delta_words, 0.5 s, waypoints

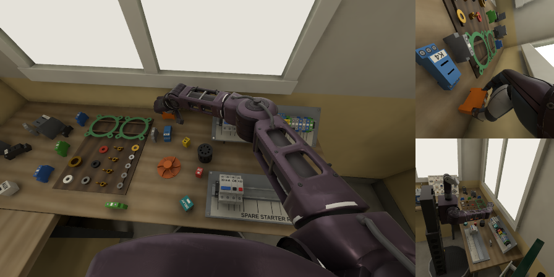R -185 486 469, 1 87 50, -100 0 3, 26, tips 12 11 104, 13 63 105, 5 37 59, -8 33 53, -17 33 48. Base. Camera 540, 0 83 56, 100 0 0

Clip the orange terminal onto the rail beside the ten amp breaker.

R right 41 up 79 near 45 ccw 10 close 15t501514498i502486497m500500496r500500497l500500497
